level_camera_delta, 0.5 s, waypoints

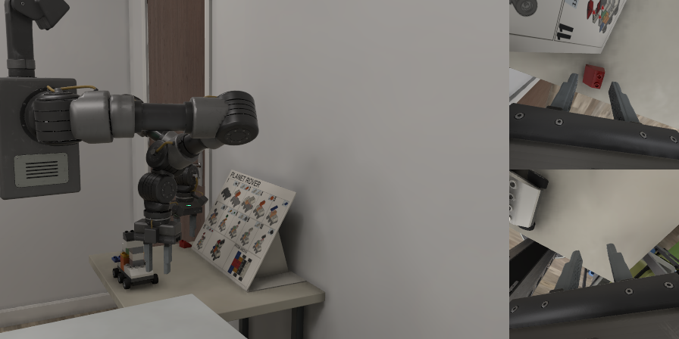R -241 478 1336, -1 100 0, 97 1 -26, 39. L -231 527 1806, 0 100 -1, -78 -1 -63, 48. Base. Camera 571, 0 16 99, 100 -1 0

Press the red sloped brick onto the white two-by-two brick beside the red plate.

R500500500 L501514501500499500500 B500500500
